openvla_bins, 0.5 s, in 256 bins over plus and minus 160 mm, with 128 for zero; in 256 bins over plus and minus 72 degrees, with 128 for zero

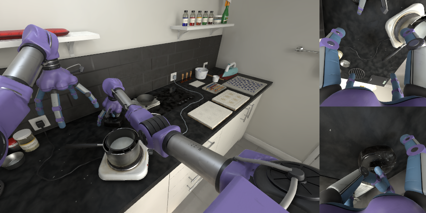R -301 73 943, -17 68 71, -60 -64 47, 0, tips 0 34 121, 110 0 179, 0 21 179, -110 0 179. L -398 7 613, 0 83 55, 97 -14 22, 195, tips 0 110 179, 110 0 179, 0 -110 179, -110 0 179. Camera 639, 0 -83 -55

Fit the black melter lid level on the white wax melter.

109 109 149 140 125 137 0 128 128 128 128 128 128 128 129 128 128 128 128 128 128 128 128 128 128 255 128 128 128 128 128 128 128 128 128 128 128 128
